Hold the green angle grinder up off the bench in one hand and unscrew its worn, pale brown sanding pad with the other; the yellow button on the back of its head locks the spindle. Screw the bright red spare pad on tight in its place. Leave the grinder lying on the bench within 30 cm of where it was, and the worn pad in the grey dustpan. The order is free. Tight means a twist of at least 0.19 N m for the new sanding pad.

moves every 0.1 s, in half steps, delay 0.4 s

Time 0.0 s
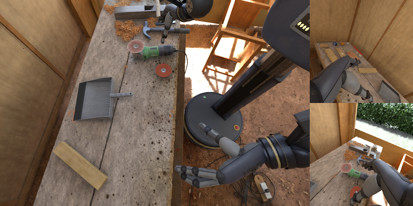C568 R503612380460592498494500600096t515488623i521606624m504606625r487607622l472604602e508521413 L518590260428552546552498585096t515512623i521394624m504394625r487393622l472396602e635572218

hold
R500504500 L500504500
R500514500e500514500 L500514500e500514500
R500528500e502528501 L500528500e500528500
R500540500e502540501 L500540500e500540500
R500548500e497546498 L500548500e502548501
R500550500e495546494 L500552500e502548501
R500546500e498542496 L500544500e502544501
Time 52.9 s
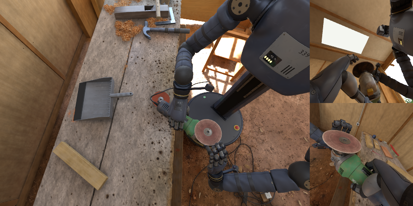C568 R526663296518597484466491406040t529520623i518579625m503571626r487567622l472587610e538659394 L550654274463479591492598519096t515527615i521380615m504379616r487379612l471382591e626645244

L503500500
hold
hold
Rt492553473
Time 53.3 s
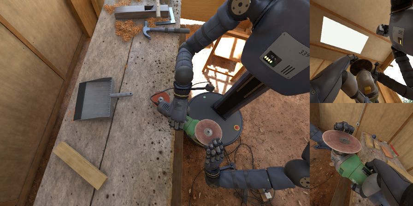C568 R527663296518597484466491406040t529520623i518579625m503571626r488568622l472587610e539659394 L549654276464479591492598519096t515527615i521380615m504379616r487379612l471382591e625645244

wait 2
R502488501499494502500
R502488501499494504500
R502488501501494506500 L502498501
R502488501502494507500
L501498498500502500500
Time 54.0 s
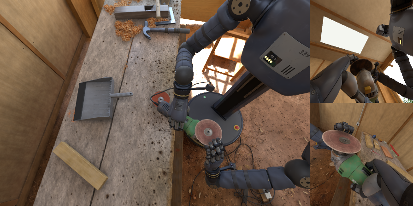C568 R527663296518597484467490406040t529520623i518579625m503571626r488568622l472587610e538659394 L549654276464479591492598519096t515527615i521380615m504379616r487379612l471382591e625646244

Rt491553473
L502498501500500500500
hold
hold
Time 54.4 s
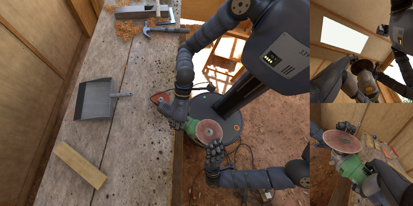C568 R527663296515598485469490406040t529520623i518579625m503571626r488568622l472587610e538659394 L549654276465479591493598519096t515527615i521380615m504379616r487379612l471382591e625645244

Lt502502500i501506505m500506506r499506506l492497497
Lt505496504i501512506m500513505r499515506
Lt505486508i501517506m500516504r499517506
Lt499481508i500517505m500517503r500517505
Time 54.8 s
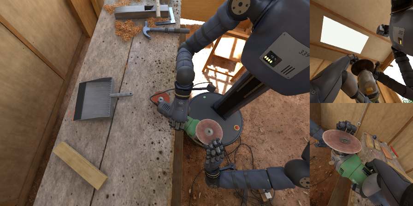C568 R527663296515598485469490406040t529520623i519579625m503571626r488568622l472587610e538659394 L549654276465479591493598519096t515527615i521380615m504379616r487379612l471382591e625645244

Lt496476507i499508504m500514503r500517503
Rt495554472r500497499 Lt496481504i499512504m500513503r501517502
Lt496487502i499517503m500513502r501517501
Lt493491500m500514501r501517500
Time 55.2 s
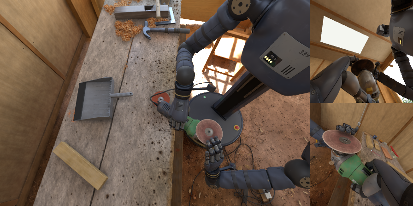C568 R527663296515598485469491406040t529520623i518579625m503571626r488568622l472587610e538659394 L549654276465479591493598519096t519516621i522396622m504396622r486396619l464379589e625645244

Lt492488500i500513501m500515500r501517500
Lt492480502m500515499r501517499
Lt492476502i500505501m500516498r501517499
Lt491475502i500503501m500516498
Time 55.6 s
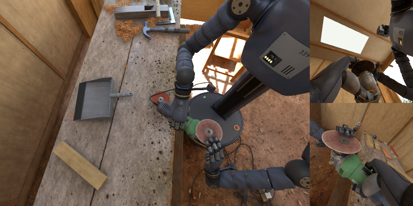C568 R526664296514598486469491406040t529520623i518579625m503571626r487568622l472587610e538659394 L549653275465479591492598520089t515511623i521405625m504409625r487409622l464379589e625645244

L501502506498498499500t490474502i500505501
L502500507498488499500i500507500
R504484501498498499500 L507500508500476500500t490474501
R508484503498500499500 L511500509500464500500i500505500
R509486504498502499500r501496499 L511500511500454500500
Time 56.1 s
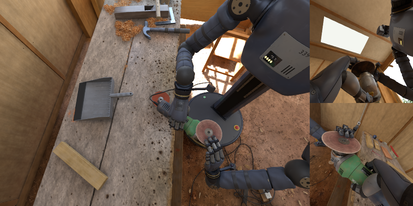C568 R526664296514598486468491406040t529520623i518579625m503571626r487568622l472587610e538659395 L550653275465479591492598520087t513512622i521408625m503411625r487411622l464379589e625645244

R508486503498504499500 L513498513500450503500
R506488505498504499500 L511498511500450503500
R505490506500504500500 L510498513502450501500
R505490506500504500500 L510498513503450502500t493475502i500506501e557518524
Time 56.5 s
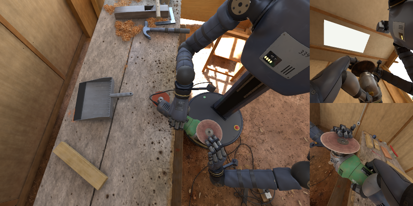C568 R527664296514598485467491406040t528520623i518579625m503571626r487568622l472587610e538659395 L550654276451479584490598518086t513512622i521410625m503411625r486411622l464379589e634647242

R504490505500504500500 L509496512502454504500t495476501i500508500
R502490504498504499500 L509498512502460504500t504480502r501514498
L504500511503476502500t518483503i500506500m500510498r501510499
Lt525485503i499507500r500509499
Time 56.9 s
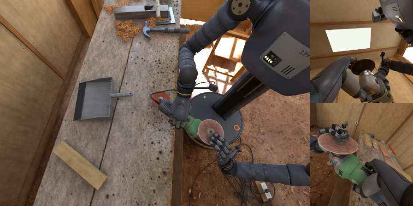C568 R528663297513598484463490408040t527520623i519579625m503572626r488568622l472587610e540659396 L551654278421480558485598513085t510511622i521410625m503411625r486411622l464379588e653651245

L501498506502500501500t529486502i499509500m500510498r500509499
Lt526485501i499510499m500510498r500509499
Rt499553472r500499499 Lt521484501m500510498r500509499
Lt516483502i499508500m500510498
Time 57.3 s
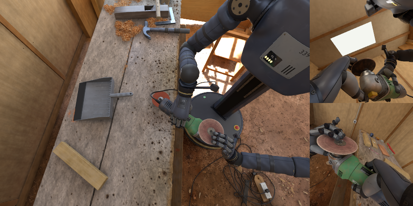C568 R528663298514598484461491408039t525521624i519578625m503571625r488567622l472587610e541660396 L552654278409480537481598508079t509508623i521414625m503416625r487417622l464379588e658653249

R501488496496502502500 Lt511482502m500511498
Rr500494498l500499500 Lt498487502i500505500m500505498r501506499
Lt505511497i500498502m500483501r500485500
Lt509519492i501483498r501483500
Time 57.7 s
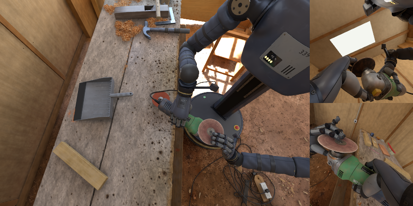C568 R528664298514598485462492408038t524521623i520577625m503570625r488567621l472588610e540660396 L552654277409480537481598506079t518511623i520416625m503418625r487421622l464379588e658653248

R501486498r500496499 Lt516520491i502483498m501483500r502483499
Rr500498499 Lt517518489i502483497m500482498r500483497
Lt512509493i502483495r499489499
Lt495501500i501483494m500491500
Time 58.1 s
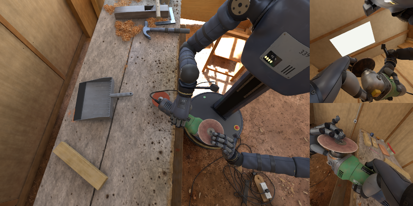C568 R528664298513598485461491408038t524520623i520577625m503570625r487566621l472586610e541660396 L552654278409480537481598507086t515514622i520413626m503412625r487415622l464379588e658653249

Rt497552473r501496499 Lt488494505i501484493m500498501r500497501
Lt488491506i502484491r500496500
Lt493495503i502485490
Rr500498500l500503499 Lm501501500
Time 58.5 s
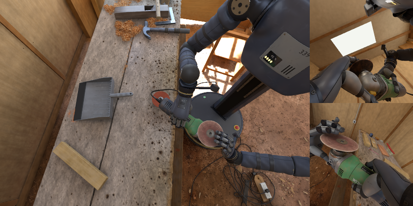C568 R528663298513598484460490409037t526521623i519577625m503569625r487566621l472585610e541660396 L552654278410479537481598509096t532534611i522391621m503390624r487395620l464379588e658654249

Lr500499500
Lt499500500
Rt496552473r500501500
R500490500498496499500 L501498498500510500500
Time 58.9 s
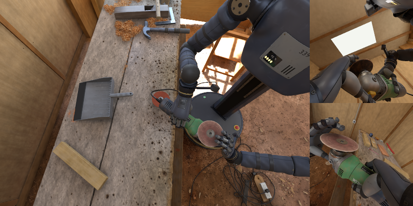C568 R528663298513598484460490409037t526521623i519577625m503569625r488565621l473585610e541660396 L552654279410479537481598509096t519524619i524370610m503390625r487391620l464379588e658654249

R497490498496494499500 L498498496500524500500
R493492492493490500500r500497499 L494500491499540502500
R490492490490486497500r500495498l501502500 L491500488499554502500
R490492487491484496500 L489500489500560500500
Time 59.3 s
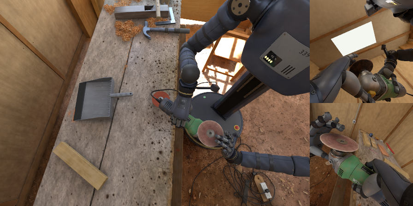C568 R528663297513598483461490409037t526521623i519577625m503569625r488567622l473586610e541660396 L552654279411479540481598510096t518523619i525367608m504391625r487390621l464379588e657653249

R490490487490486497500r500498499 L487498490500560500500
R490490490490486497500l500499500 L489498491497556500500
R492490491491486498500 L490498493497552500500
R493490492493488500500 L492498494498542499500
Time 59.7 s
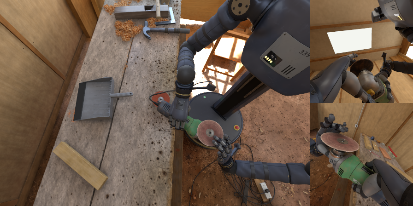C568 R527664295517596479468485407037t526522623i519577625m503569625r487566621l473587610e540659397 L551654277431478569485598516096t518523619i525367608m504391625r487390621l464379588e644649243

R494488495493492500500 L495498496500530500500
L498498499500516500500
R500488500499494502500t494551473r501497499l500499500 L502498501500506500500
hold
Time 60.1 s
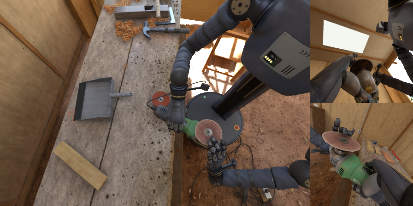C568 R525665292521595475474480405037t526522623i519577625m503569625r487566621l473586610e539659397 L549654276462479590492598519096t518523619i525367608m504391625r487390621l464379588e626646244

hold
Rt497551473l500499500
hold
R502486501
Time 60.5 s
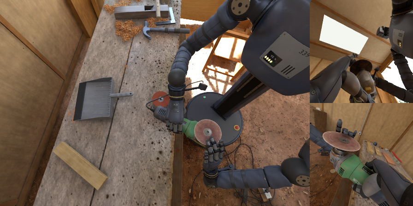C568 R525665292521594473475479405037t526522623i519577625m503569625r488566621l473585610e539659397 L549654276469479593493598520096t518523619i525367608m504391625r487390621l464379588e622645246

R502486501r500499500 L500500500
hold
hold
Rr500501500
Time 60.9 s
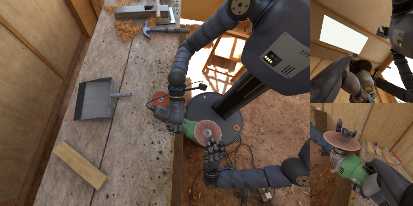C568 R525665292521594473475479405036t528522623i519577625m503569625r488565621l473584610e539659397 L549654276469479593493598520096t518523619i525367608m504391625r487390621l464379588e622645246

hold
L502496501498502499500
Rr500497499 L498488499496506495500
Rr500495499 L497486498496508492500
L498490499499506494500
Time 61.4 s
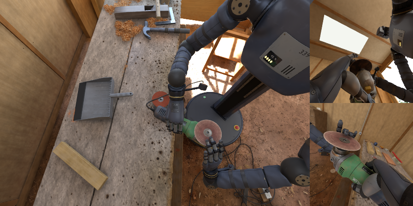C568 R525665292521594473475479405036t528522623i519577625m503569625r488567621l473584610e539659397 L549654276469479593493598520096t518523619i525367608m504391625r487390621l464379588e622645246

Rt495551473r500499500
Rr500503500 L500498503500500500500
hold
Rr501500500
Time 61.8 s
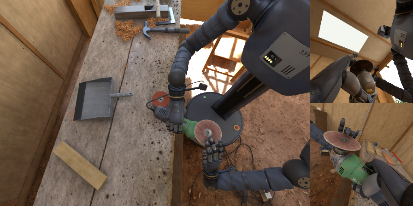C568 R525665292521594473475479405036t528522623i519577625m503569625r487565621l473584610e539659397 L548652275473482594499598519096t518523619i525367608m504391625r487390621l464379588e622644244

Rr501493498 Lt500494503m500507500r500506501
Lt499481506m500521501r500515503
Rt494551474r500497499 Lt499469505m499524501r500524504
Rt494551473r500501500 Lt499465504m500522500r500524502
Lt496463501m500522498r500524500
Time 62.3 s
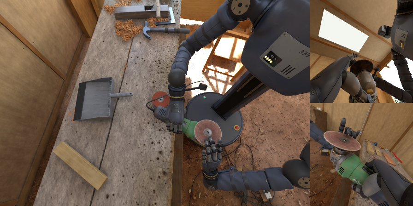C568 R525665292521594473475479405036t528522623i519577625m503569625r488567621l473584610e539659397 L548652276473482594499598519096t518523619i525367608m504391625r487390621l464379588e622644244

Rt496551473r500498499 Lt497464502m500523496r500524499
Rr500495499 Lt501465502m500523496r501524499
Lt502464502m501522497r502524498
Rr500497499 Lt500463502r502522498
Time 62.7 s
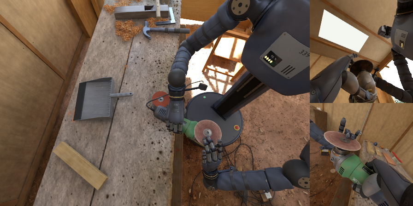C568 R525665292521594474475479405036t528522623i519577625m503569625r488566621l473584610e539659397 L548652276472482594498598519096t517508623i525367608m504407626r486407624l464379588e622644244

Rr500502500 L503502502t495462501
Lt490461501
Rr500499500 Lt487460500
Rr501495499 Lt485460499
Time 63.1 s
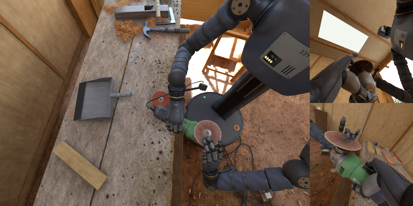C568 R525665292521594474476480405036t528522623i519577625m503569625r488565621l473584610e539658397 L548652275472481594497598519096t519509623i525367608m503409626r486410624l464379588e622644244

Lt484459499
Rr500499500 Lt484458498
Rr500502500
Lt488458499r502522499
